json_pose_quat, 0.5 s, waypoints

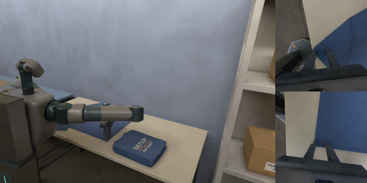R 420 -342 817, -1 0 -100, 99 -15 -1, 40. L 377 174 817, 0 0 -100, 99 -15 0, 44. Base. Camera -742 -955 1664, 90 29 -32, 32 -95 5
{"right": {"position": [0.420, -0.342, 0.817], "rotation": [0.002, -0.757, -0.653, 0.002], "gripper": 0.040}, "left": {"position": [0.377, 0.174, 0.817], "rotation": [0.002, -0.758, -0.653, 0.001], "gripper": 0.044}, "base": [0.000, 0.000, 0.000]}

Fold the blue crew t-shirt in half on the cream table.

{"right": {"position": [0.420, -0.343, 0.812]}, "left": {"position": [0.377, 0.174, 0.812]}}
